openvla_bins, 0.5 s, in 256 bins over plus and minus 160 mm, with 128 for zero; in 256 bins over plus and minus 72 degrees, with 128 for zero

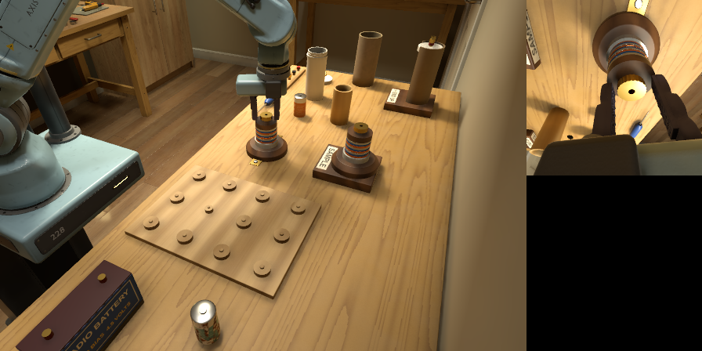R 24 -138 764, 3 77 64, -100 0 4, 37. Camera 473, -2 -78 -63

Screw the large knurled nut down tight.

121 120 137 125 48 62 132
